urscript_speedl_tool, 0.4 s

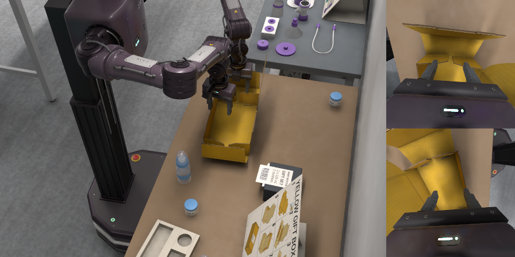R 23 1308 1265, 1 100 1, -91 0 42, 64. L 99 1372 1434, 1 100 -1, 98 -1 -20, 64. Base. Camera 1456, -4 74 67, 100 6 0

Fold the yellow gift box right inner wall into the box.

speedl(in_tool([0.202, -0.099, -0.054, -0.03, -0.11, 1.02]), a=5) # right
rq_move(168) # right
speedl(in_tool([0.000, 0.000, 0.000, 0.00, 0.00, 0.00]), a=5) # left
rq_move(103) # left
set_base([0.000, 0.000, 0.000])
